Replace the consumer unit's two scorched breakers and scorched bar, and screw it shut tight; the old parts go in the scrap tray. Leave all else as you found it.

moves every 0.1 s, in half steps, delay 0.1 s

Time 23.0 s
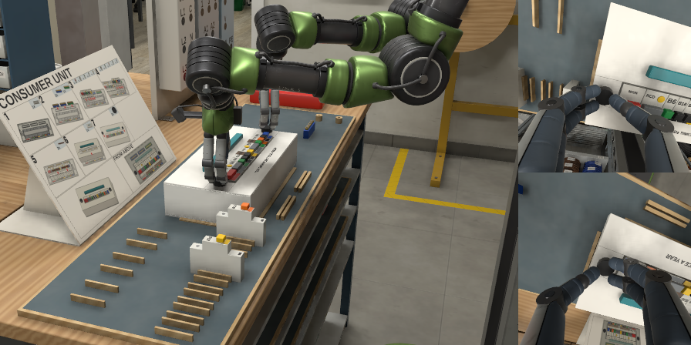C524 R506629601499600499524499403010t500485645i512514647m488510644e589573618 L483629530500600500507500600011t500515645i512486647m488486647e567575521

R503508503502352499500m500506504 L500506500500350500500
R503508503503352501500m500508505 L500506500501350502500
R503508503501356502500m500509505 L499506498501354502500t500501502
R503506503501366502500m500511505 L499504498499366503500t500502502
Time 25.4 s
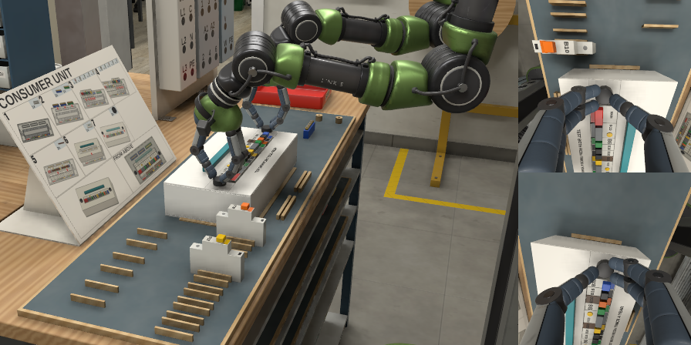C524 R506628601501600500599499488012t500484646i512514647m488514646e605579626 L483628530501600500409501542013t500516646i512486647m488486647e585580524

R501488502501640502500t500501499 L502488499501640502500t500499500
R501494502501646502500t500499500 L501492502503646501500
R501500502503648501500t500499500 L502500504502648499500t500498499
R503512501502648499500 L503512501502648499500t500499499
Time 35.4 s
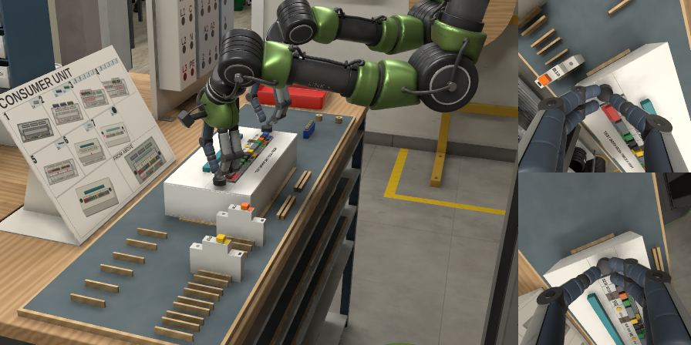C524 R507626601501600499575499434011t500486645i512514647m488514647e601578623 L484626530500600499449501586012t500515646i512486647m488486647e580579523

R502512504502648499500 L503510503502648499500
R502520504502618499500 L503518503502618499500
R502518504502528499500 L503516503502528499500
R503512501502436499500 L503510501499436498500
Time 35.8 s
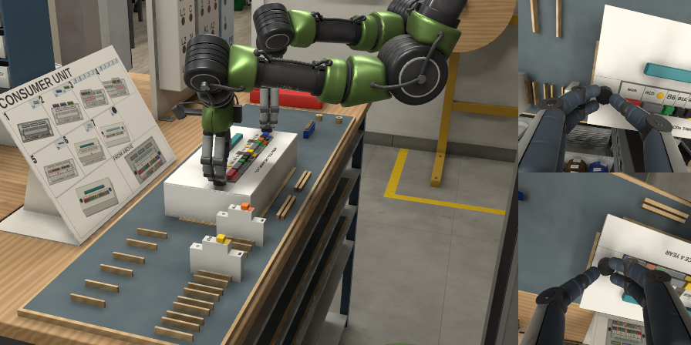C524 R506628601499600499505499400011t500485645i512514646m488514646e589573618 L483628530499600500526500596012t500515646i512486647m488486647e566575521

R503512501502378499500 L504506500499376498500t500501500
R503510503502356499500i500500501 L503506501499356498500
R502510504502352499500 L500506500500350500500
R502508504501352502500i500503502 L498506501498352501500
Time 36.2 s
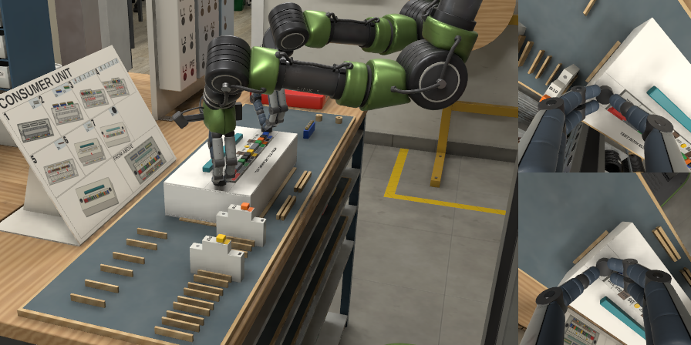C524 R506628601501600499566499425011t500485645i512512645m488514647e596576621 L484628530501600500460500592012t500515645i512486647m488486647e574577522

R502508504501356502500 L497504499499356503500
R500504504500374504500i500504503 L497502499499376503500
R501492502500452504500i500501501 L500492500500452504500
R501482502499540503500t500499501 L500482500499540503500
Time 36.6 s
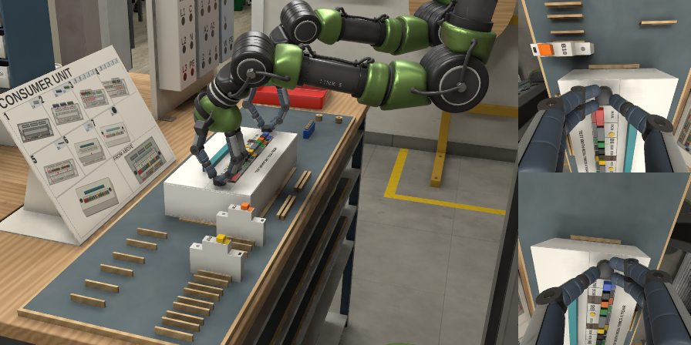C524 R506628601501600500600499495012t500486645i512515647m488514647e605579626 L483628530501600500407501536012t500515645i512486647m488486647e585579524

R502480499501606502500i500499499 L503480501501606502500
R500484500501634502500i500499499 L502484499501634502500
R502492499501644502500 L502492499501644502500
R501496502501648502500 L503496501501646502500
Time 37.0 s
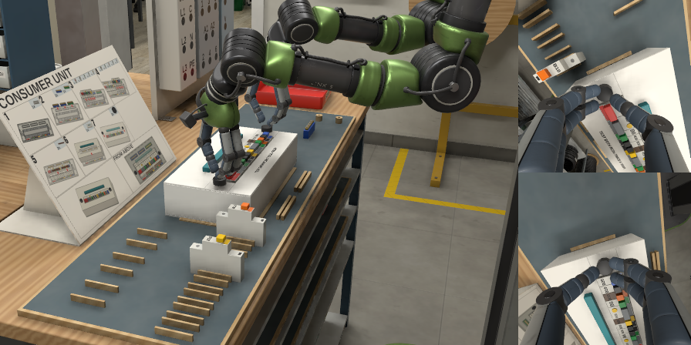C524 R507626601501600499580499441012t500485646i512514647m488514647e602578624 L484626530500600499442501581012t500516646i512486647m488486647e581579523

R502506504503648501500 L503506503502648499500
R502518504502642499500 L503518503502642499500
R503520501502566499500 L502520504501568497500
R501514502502470499500 L501514502501470497500
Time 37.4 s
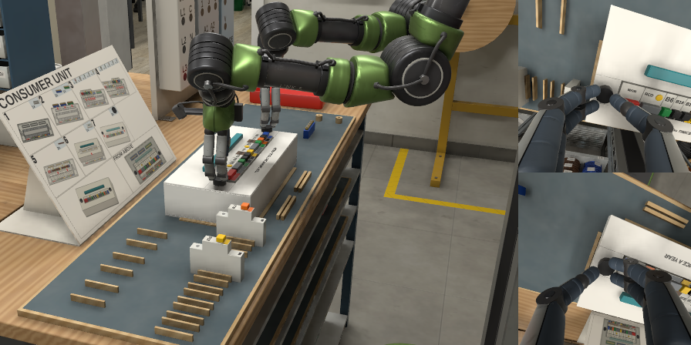C524 R506628601499600499507499400012t500485646i512514647m488514646e590574618 L484628530499600500524501597012t500516646i512486647m488486647e568575521

R503508501501394497500 L503506501499394498500
R505504502499362498500 L503504501500360500500
R503504501500352500500 L502504499500352500500
R501504502501350502500t500501499i500499500 L500506500500350500500
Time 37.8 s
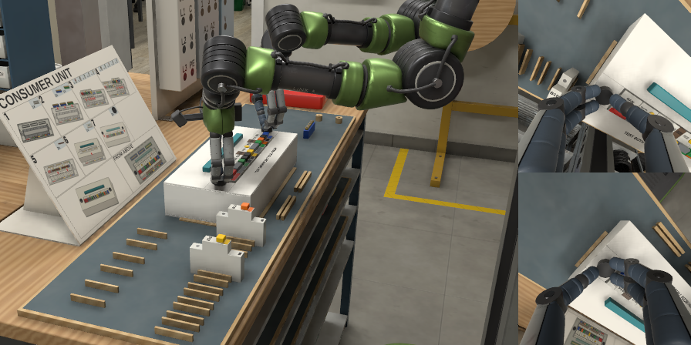C524 R506629601501600499559499419013t500484646i512515646m488514646e594575620 L484628530501600500469500595012t500515645i512486647m488486647e573577522

R501504502501354502500t500502499 L500504500499354503500
R503502501499360503500 L500504500499358503500
R501502502500392504500 L499502498500390504500
R501500502500436504500t500503499 L497502499500436504500
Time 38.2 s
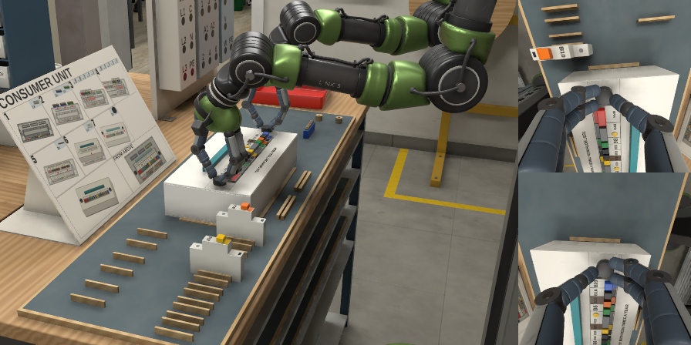C524 R506629601502600500600498492013t500483646i512514646m488514646e604578626 L483628530501600500408501538012t500515645i512486647m488486647e584579524

R500500500 Lt500500501
L500502500
hold
Rt500503500
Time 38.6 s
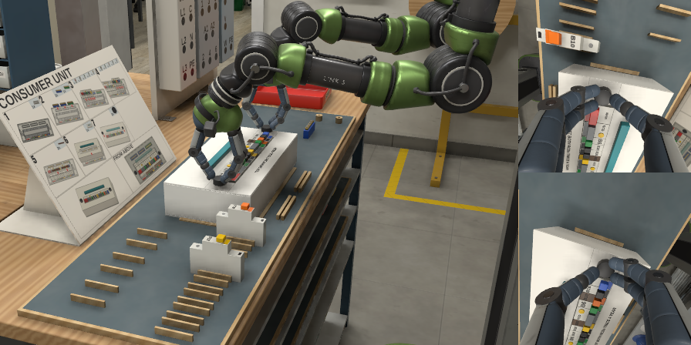C524 R506628601500600500599500510012t500485645i512514647m488514647e606579627 L483628530500600500402500521013t500515646i512486647m488485647e586580524

R503496501500526500500 L503496501500526500500
R503486503500570500500 L503486501500570500500t500500499m500502499
R503480503500610500500 L503480501500610500500m500502499
R501484502501634502500t500501500 L503482501501634502500m500501500
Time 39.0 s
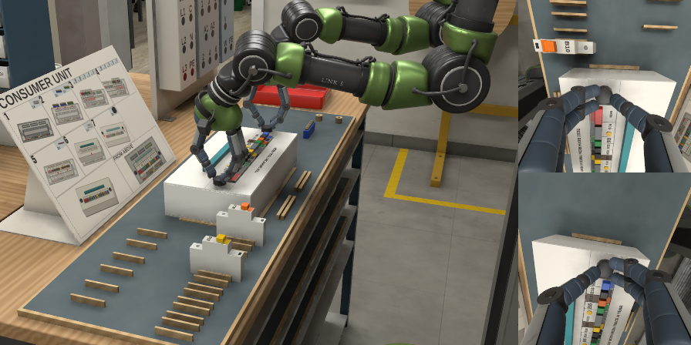C524 R507628601501600500599499487010t500487645i512514647m488514647e606579627 L483627530501600500410501544012t500515646i512486647m488486646e586580524

R500490500501644502500t500498500 L503490501501642502500
R501494502501648502500 L501494502503646501500
R501502502503648501500 L501502502502648499500
R501514502502648499500 L500514500502648499500
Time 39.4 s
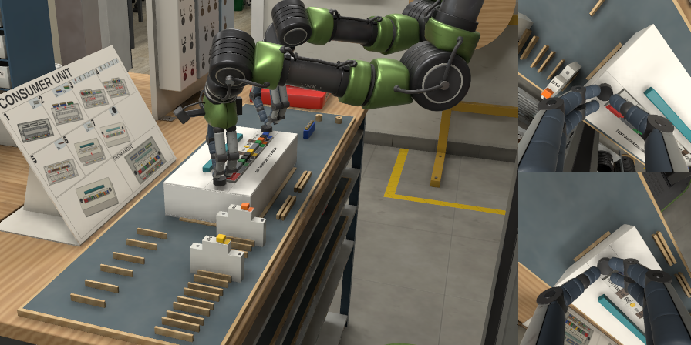C524 R507626601500600499554499416011t500486645i512514647m488514647e597577622 L484626530500600499474501597012t500515645i512486647m488486647e576578522

R503520501502602499500 L503520501502602499500m500499500
R503516501502508499500 L503516501502508499500
R503508501499420498500 L503508503499420498500
R503506503499370498500 L503506501499370498500t500501501
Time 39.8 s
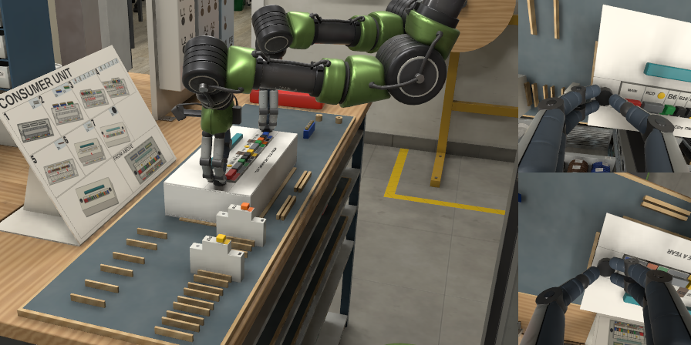C524 R506629601499600500514500401012t500485645i512515647m488514647e588573617 L483628530499600500517500598012t500515645i512486647m488486646e566575521

R503506503502354499500 L503506501499354498500
R503506501502352499500 L500506500500350500500
R503506501501352502500i500499500 L500506500498352501500
R503504501499356503500i500499500 L500504500499356503500t500501502
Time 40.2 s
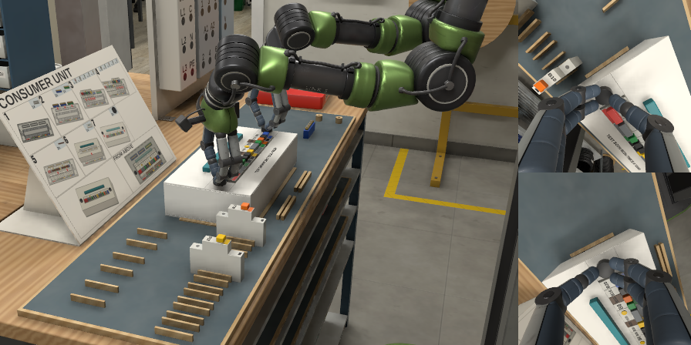C524 R506629601501600500584499445013t500484645i512514647m488514646e599577622 L483628530501600500437501578012t500514645i512486647m488485647e578578522

R501500502499388503500 L500500500499388503500t500502502m500501500
R501488502499472503500t500502500 L500490500500472504500
R502480504501556502500 L500482500499556503500
R501480502501614502500 L500482500499614503500
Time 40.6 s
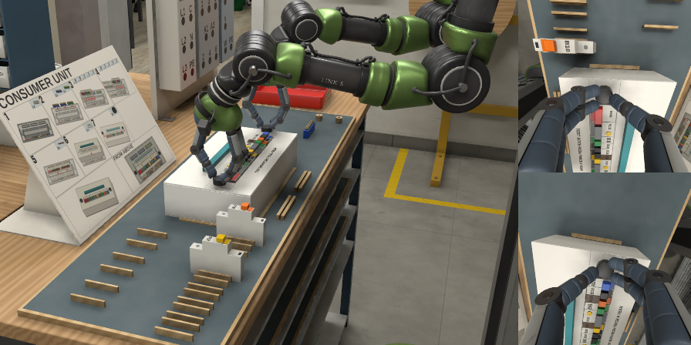C524 R506628601501600500600499490012t500484645i512514647m488514647e605579626 L483628530501600500408501540012t500515646i512486647m488486647e585580524

R500486500501638502500 L502486499501638502500
R500494500501646502500 L503492501503646501500t500499499
R503498501501646502500t500499500 L503498501502646499500
R503510503502646499500 L503510501500646500500
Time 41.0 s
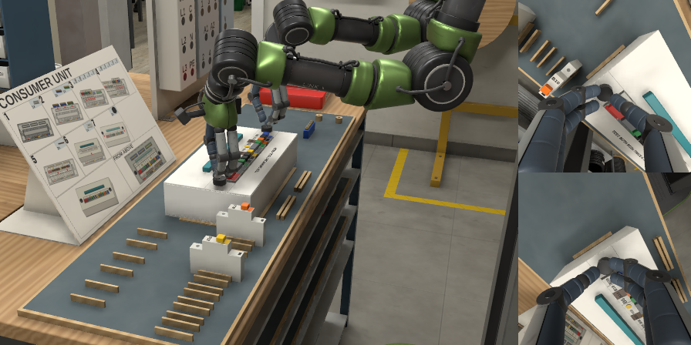C524 R506626601500600499561499421011t500486645i512514647m488514647e598577622 L484626530500600499466500594012t500515646i512486647m488486647e577578522

R503520503502630499500 L503520501502630499500
R501518502502548499500 L502518504502548499500
R501514502502454499500 L502510504502454499500
R503512503501386497500 L503506501499384498500
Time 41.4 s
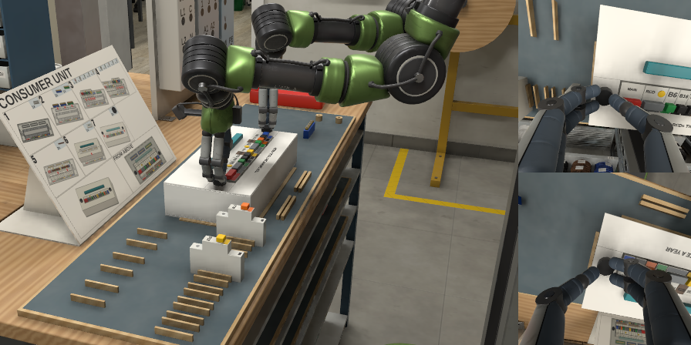C524 R506628601499600500509500400012t500485645i512515647m488512645e588573617 L483628530499600500523500597011t500514645i512486647m488486647e565575521

R506510504501358497500 L503506501499358498500
R503506503500352500500 L500506500499352498500t500502501
R503506501500350500500m500501501 L500506500498350501500
R503504501501354502500t500501500 L499506498499354503500
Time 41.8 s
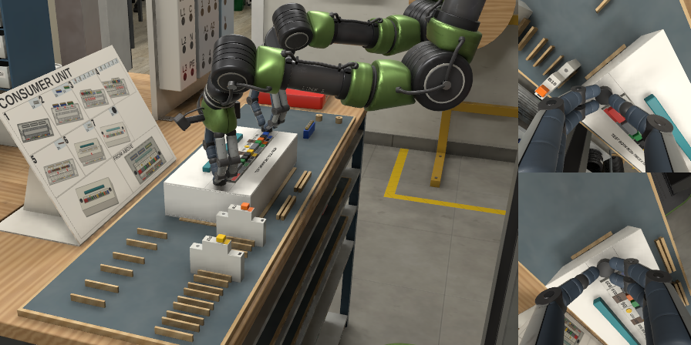C524 R506629601501600499578499438012t500484645i512515647m488513646e598577622 L483628530501600500445501583011t500514645i512486647m488486647e577578522

R503502501501366502500m500502501 L500504500499364503500
R502494504499436503500 L500494500500436504500t500503502
R502484504499524503500 L500484500499524503500
R501480502501596502500 L500480500499596503500
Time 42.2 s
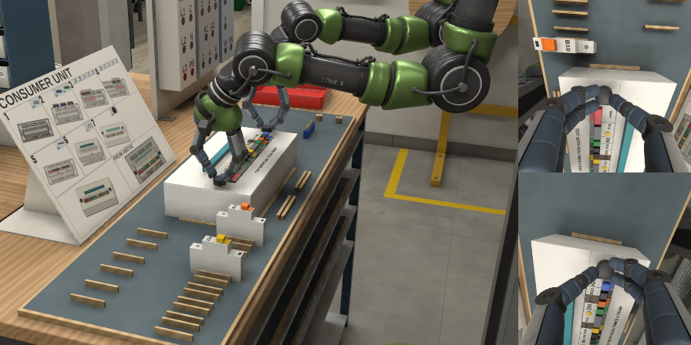C524 R506628601501600500600499494013t500484646i512514647m488515647e605579626 L483628530501600500407501536012t500515646i512486647m488486647e585580524

R500484500501630502500 L500484500501632502500
R502490499501644502500m500499500 L503492501501644502500t500499499
R503494501501648502500 L503496501503648501500
R501504502503648501500 L503504501502648499500
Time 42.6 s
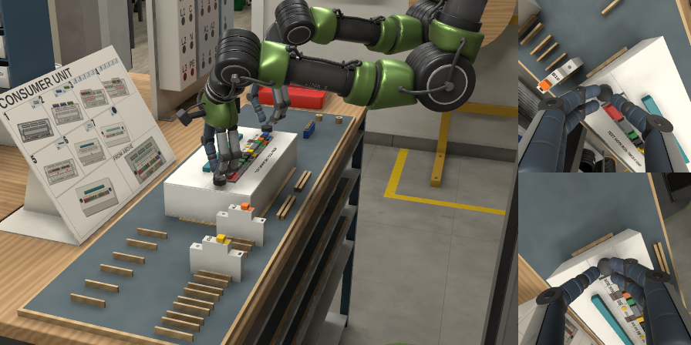C524 R507626601500600499568499427012t500485645i512514647m488515647e600577623 L484626530500600499458501591013t500516646i512486647m488486647e578578523

R501518502502646499500 L503516501502646499500
R503522501502584499500 L503520503502584499500
R503514501502490499500 L502514504502488499500
R503508503499406498500i500499500 L503506501499406498500
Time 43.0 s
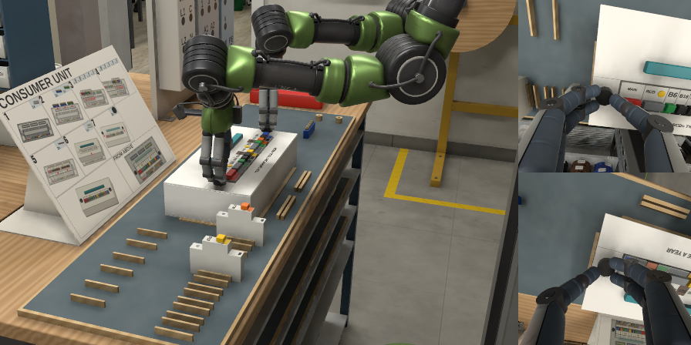C524 R506628601499600500505500400012t500485645i512515647m488514647e588573617 L483628530499600500526500597012t500515645i512486647m488486647e566575521

R503506503499366498500m500501500 L503506501499364498500
R503506503502352499500 L503506501499352498500
R503506501502350499500 L500506500500350500500
R503506501501352502500 L500504500499354503500t500500501
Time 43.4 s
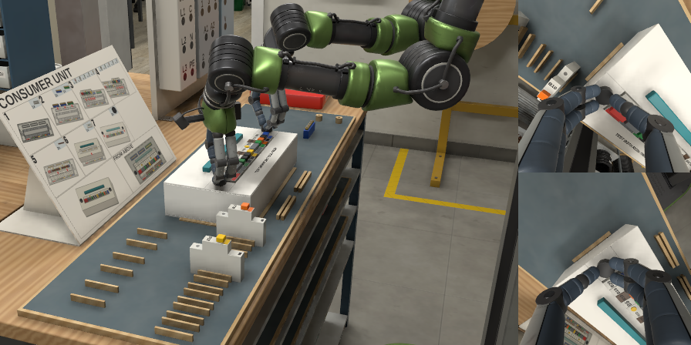C524 R506628601501600500573499431012t500485645i512514647m488514646e597576621 L483628530501600500452501588012t500515645i512486647m488486647e576578522

R503504501499358503500 L500504500499358503500
R501504502499382503500 L500502500499382503500
R501502502499426503500t500501500 L498502501500426504500
Lt500501501
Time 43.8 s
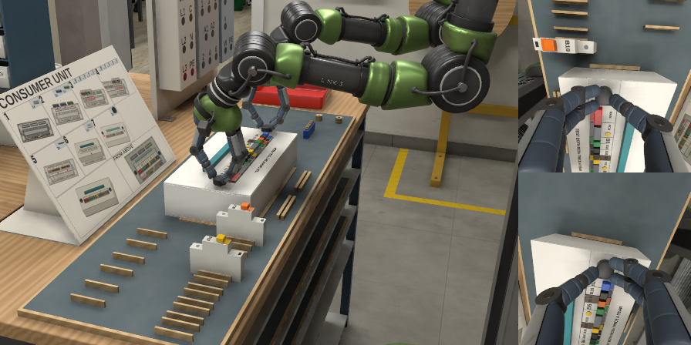C524 R506628601501600500600499503013t500484645i512514647m488514646e605579626 L483628530501600501404501528012t500514645i512486647m488486647e585580524

L499504498
hold
hold
R503494501500544500500 L503492501500544500500t500502500
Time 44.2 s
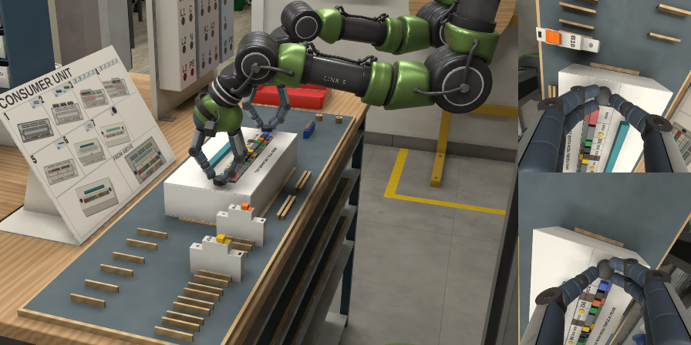C524 R506628601500600500599500510013t500484646i512514647m488514646e606579627 L483628530500600501402500521012t500515646i512485647m488485647e587580524

R503484503500590500500 L503482501499588498500
R501482502500626500500t500502500 L503480501500626500500m500501499
R500486500501640502500 L500484500501640502500t500499500
R500492500503644501500t500501500 L501492502501646502500
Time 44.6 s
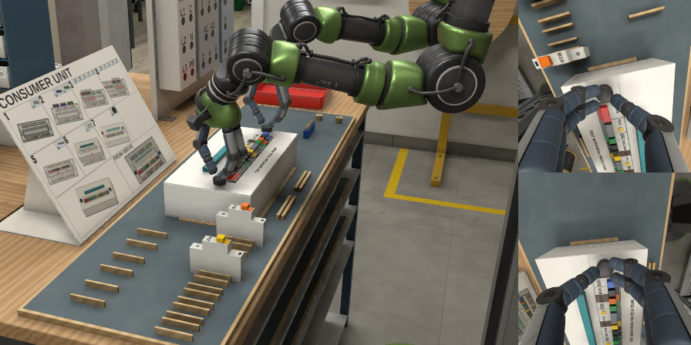C524 R507627601501600499591499459012t500485646i512514647m488514647e604578625 L484626530501600499426501567013t500516646i512486647m488486646e583579524

R501496502503646501500t500499500 L501496502503646501500m500499501
R501506502503648501500t500499500 L503508501502646499500m500499501
R503518501502642499500 L503518501502640499500
R503520501502568499500 L503520503502568499500
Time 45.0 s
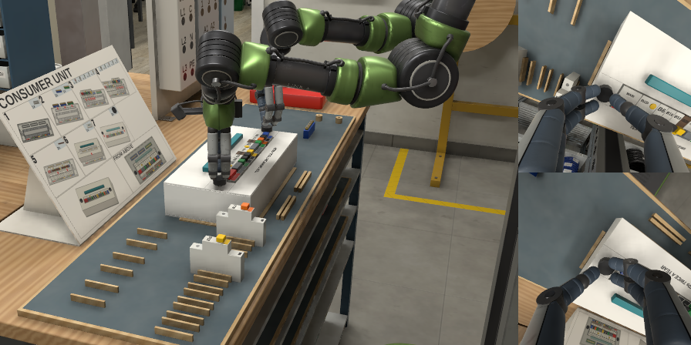C524 R506627601499600499526499403012t500485646i512514647m488514647e593575619 L483627530499600499505501600012t500515646i512486647m488486647e571576521

R503514501502470499500 L502512504502472499500
R503508501500394500500m500499500 L504508500499394498500
R503508501499360498500 L503506501499360498500
R503508501500352500500 L502506499500352500500m500501500
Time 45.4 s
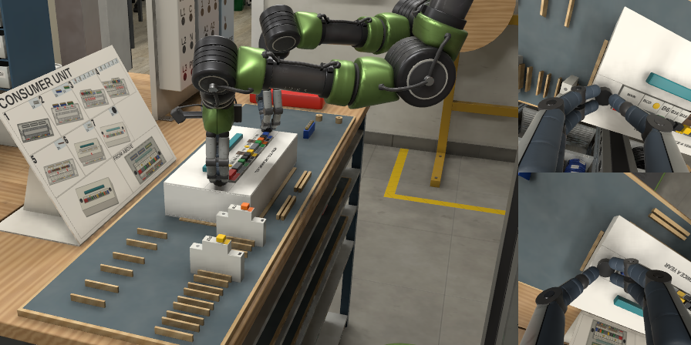C524 R506628601500600500540500408013t500484646i512514647m488514646e591574619 L483628530500600500490500600012t500514645i512486647m488485647e570576521

R501508502500350500500 L500506500500350500500
R503506501501354502500 L500506500498354501500t500502501
R503504503501358502500t500502500m500501501 L500504500499358503500m500502499
R502498504501418502500 L500496500500418504500
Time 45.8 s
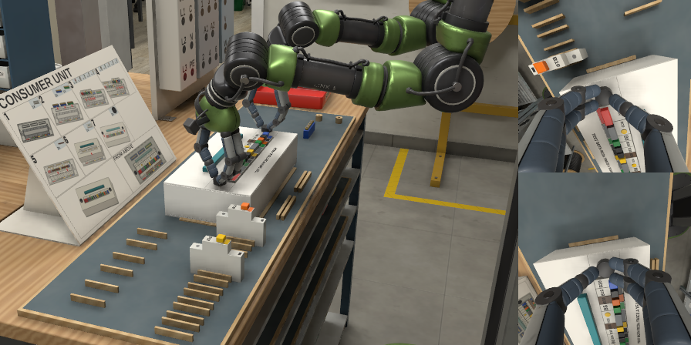C524 R506629601501600500596499473013t500484646i512514647m488513646e602578625 L483628530502600500417501556012t500514645i512486647m488485647e582579523

R502486504499508503500 L500486500500508504500
R502482504499586503500t500503499 L501480502499586503500
R503484501499626503500 L500484500498626501500t500501500
R500490500501640502500t500500499 L503490501501640502500t500500499m500499501
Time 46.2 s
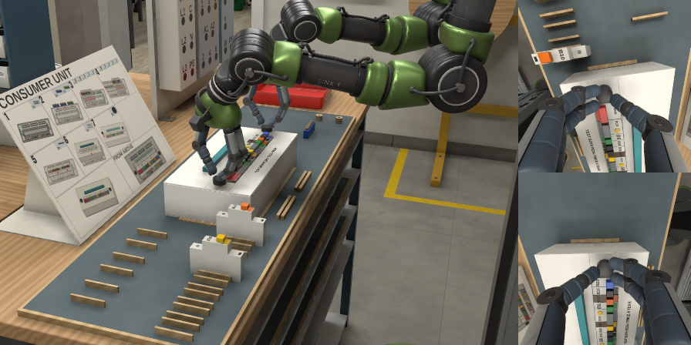C524 R506627602501600500594499467011t500486646i512514647m488514647e604579626 L483626530501600500421501561012t500516646i512486647m488487646e584579524

R500494500501646502500t500499500 L503494501503646501500
R500502500503648501500 L503502501503648501500t500499500m500499500
R503514501502648499500 L502514499502648499500
R503520501502602499500 L503520501502602499500
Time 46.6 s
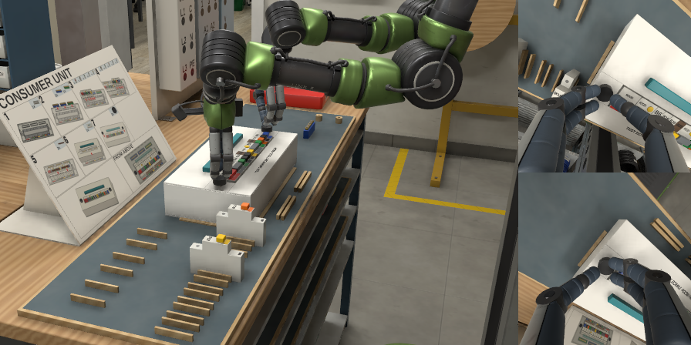C524 R506627601499600499534500406012t500485645i512514647m488514647e594575620 L484626530499600499497501600012t500516645i512486647m488486647e573577522

R503516503501508497500 L502516504501508497500
R503510501499420498500m500499499 L503508503499420498500
R503508503499370498500 L503506501499370498500
R503508503500354500500i500499500 L503506501499354498500
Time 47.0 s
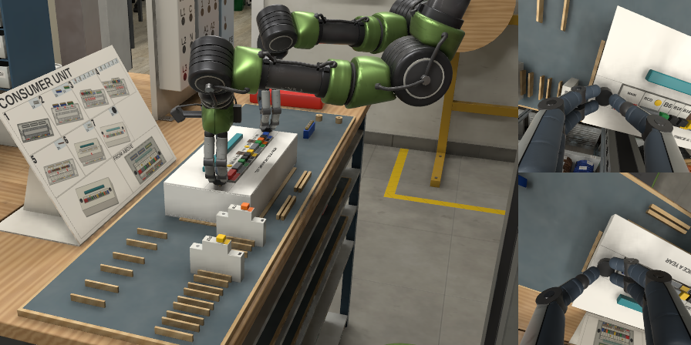C524 R506628601500600499532499405012t500485645i512514647m488514646e590574618 L483628530500600500498500600012t500514645i512486647m488485646e568576521

R503508501500352500500 L500506500500350500500
R503506501501352502500 L500506500498352501500
R503506501501356502500 L502504499499356503500m500501501
R503504501499374503500m500501501 L502502499499374503500
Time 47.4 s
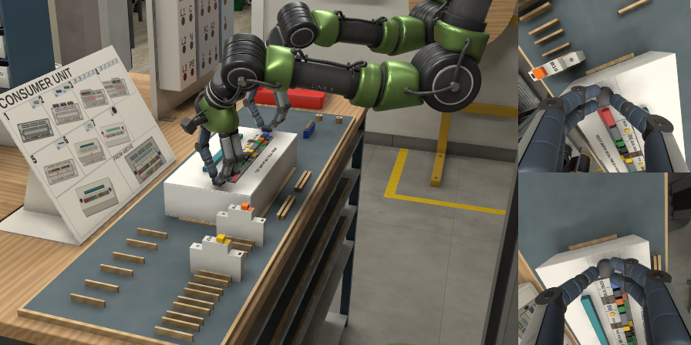C524 R506629601501600500594499465012t500484645i512514647m488513646e602578624 L483628530501600500422501562013t500516646i512486647m488485646e581579523

R502504504499418503500 L502502499500418504500m500501500
R502504504499460503500
hold
Rm500501501 L503502501498496501500
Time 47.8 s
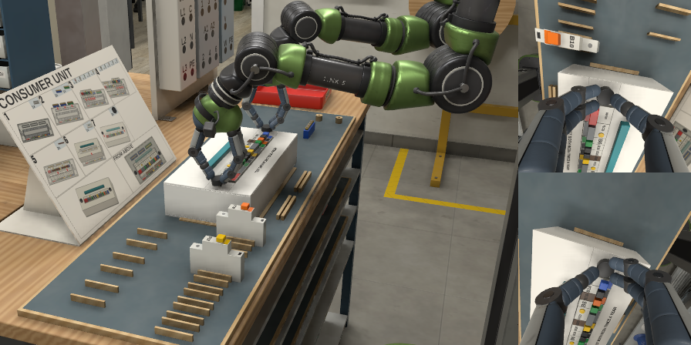C524 R506628601500600500600500510013t500484645i512514647m488514646e606579627 L483628530500600501402500521013t500516646i512486647m488486647e586580524

Rt500501500
hold
R502502504t500495500i500506499m500508501 Lt500505499i500494500m500494500
R501490502t500493500i500507499m500510501 L502500499t500511499i500490500m500490500
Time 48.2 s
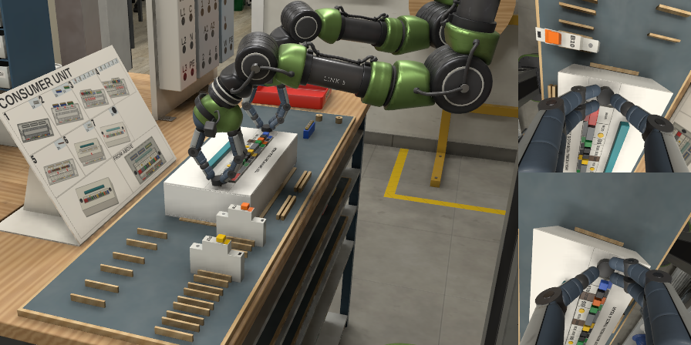C524 R506628601500600500599500510013t500484645i512514647m488514646e606579627 L483628530500600500402500521013t500516646i512486647m488486647e587580524

R495480493500502500500t500493501i500508500m500511501 L502498499t500512499
R478470468499510503500t500496500i500504500m500504500 L500492500t500511500
R461470443501522502500t500499500i500501501m500499500 L503486501500504500500t500502500m500497500
R444480417500530500500m500497499 L503486501500522500500t500498501
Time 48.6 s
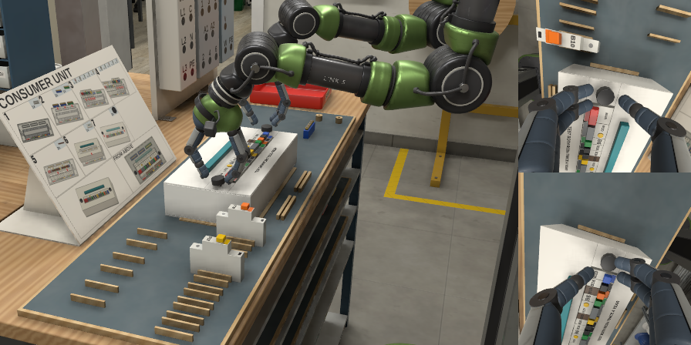C524 R504625598500600500600500507028t500477646i512521646m488523647e605579626 L483628530500600500402500521034t500528645i512477647m488477647e587580524

R432488405500536500500t500501500 L502490499500542500500
R428496400500540500500i500499500 L500496500500556500500
R429500402501540502500 L500500500500554500500
R437512411501536502500 L501508502500538500500
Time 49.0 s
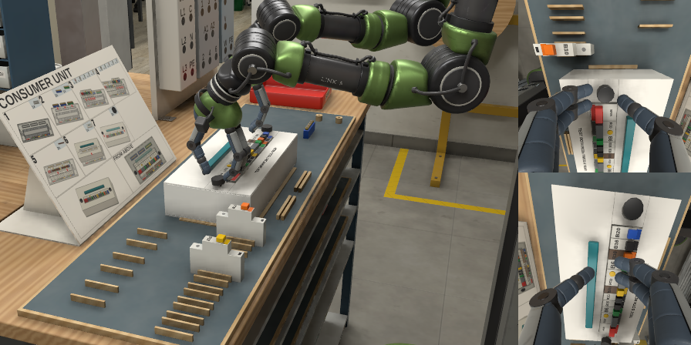C524 R492624582501600500599499485025t500478646i512521647m488521646e590573617 L483627530500600500410500544032t500525646i512476647m488476647e585580524

R450522428499528503500 L503514501
R471532456 L505514502
R490534480498508501500 L505512502
R500530496
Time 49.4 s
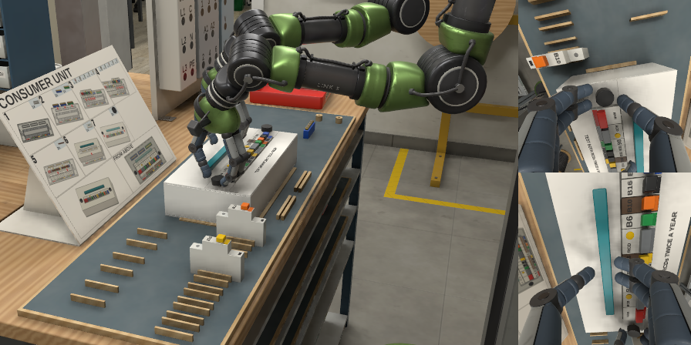C524 R483628570500600500595500470025t500478646i512521647m488521646e576565607 L483629530500600500416500555032t500525646i512476647m488476647e584579524

R503520501 L503504503
hold
hold
R503502501
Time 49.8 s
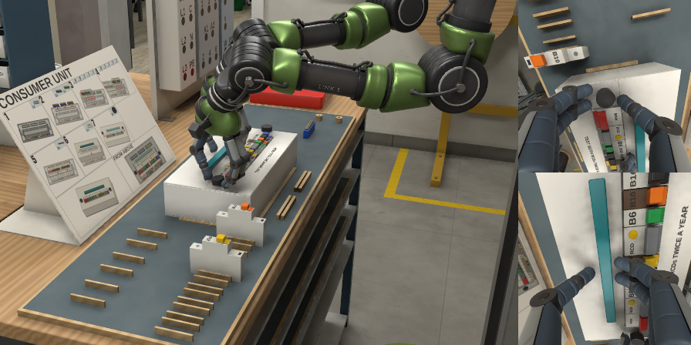C524 R483631570500600500595500469025t500479646i512521647m488521646e575564606 L483630530500600500416500554032t500525646i512476647m488476647e584579524

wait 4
L501500502
hold
Rt500499500
L502498504
hold
hold
Rt500501500i500498500m500499500 Lt500498500i500502500m500502500
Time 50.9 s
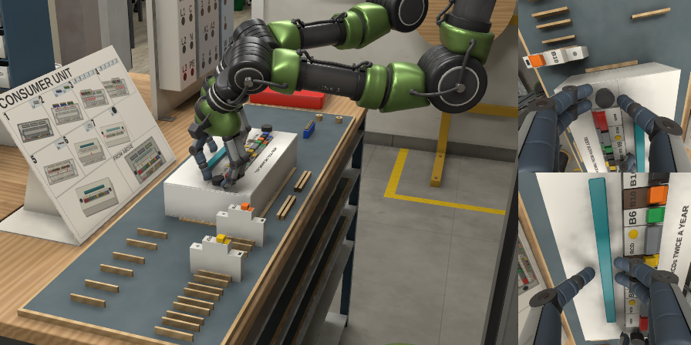C524 R483632569500600500595500469025t500479645i512520646m488520646e575564606 L483630530500600500416500554032t500525646i512476647m488476647e584579524

Rt500504500i500495500m500496500 Lt500494500i500505500m500505500
hold
Rt500505500i500495500m500496500 Lt500494500i500505500m500505500
Rt500505500i500501500m500495500 Lt500493498i500505499m500505499
Ri500501500 L503498501t500480491i500516494m500516494
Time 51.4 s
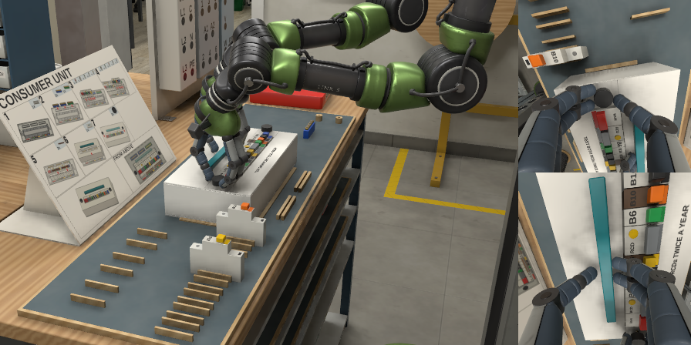C524 R483632569500600500595500469018t500482645i512517647m488518646e575564606 L483630530500600500416500554022t500520646i512481647m488481647e584579524

R502502504t500504500m500501500 Lt500477489i500519493m500518493
Rt500505500m500501500 Lt500481491i500517494m500516494
Rt500510496i500491497m500491497 Lt500486494i500513495m500513495
Rt500525486i500478491m500476490 Lt500488496i500512496m500512496
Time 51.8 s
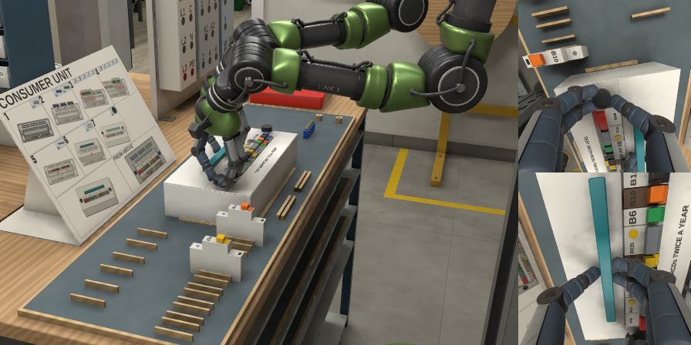C524 R483631569500600500595500469014t500486645i512518647m488518647e575564606 L483630531500600500416500554015t500515644i512483646m488483646e584579524

Rt500535473i500467482m500464481
R503498503t500537472i500467482m500464480 Lt500486494i500513495m500513495
R502494504i500467482 Lt500487495i500512496m500511496
R502490504 L503496501t500486495m500512496
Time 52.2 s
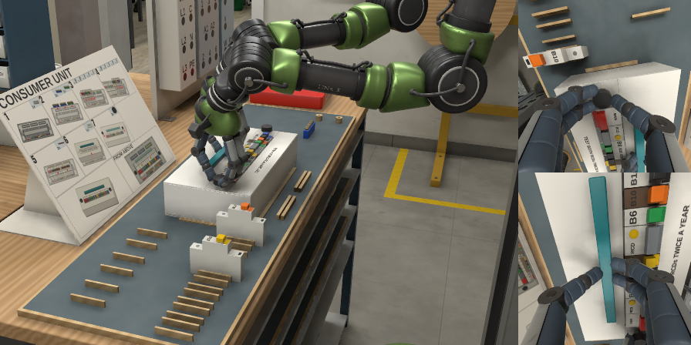C524 R483632569500600500595499469009t500489644i512515646m488515646e575564606 L483630531500600500416500554016t500516644i512483646m488483646e584579524

R501488502 L503492501t500485494i500513495m500513495
R501486502 Li500514495m500514495
R499486503 L503492501t500486494i500513495m500513495
R499484503 L503492501t500491497i500509497m500509497
